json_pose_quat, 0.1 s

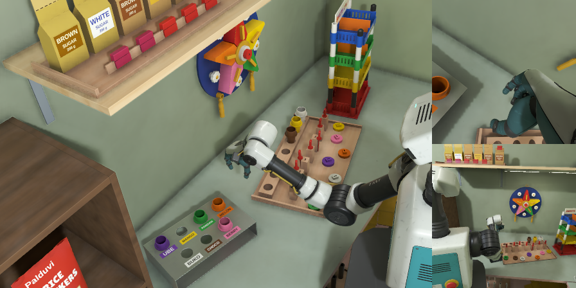R 568 -338 134, 0 0 -100, 91 -41 0, 35, tips 15 12 124, 15 81 126, 6 43 74, -10 40 65, -22 40 57. Base. Camera 119 746 1250, 33 -69 -65, -93 -35 -10
{"arm": {"position": [0.568, -0.338, 0.134], "rotation": [0.000, -0.840, -0.542, 0.000], "gripper": 0.035, "thumb": [0.015, 0.012, 0.124], "index": [0.015, 0.081, 0.126], "middle": [0.006, 0.043, 0.074], "ring": [-0.010, 0.040, 0.065], "little": [-0.022, 0.040, 0.057]}, "base": [0.000, 0.000, 0.000]}

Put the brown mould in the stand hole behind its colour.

{"arm": {"position": [0.551, -0.390, 0.136], "rotation": [0.001, -0.822, -0.569, 0.001], "thumb": [0.015, 0.011, 0.124], "little": [-0.022, 0.040, 0.058]}}
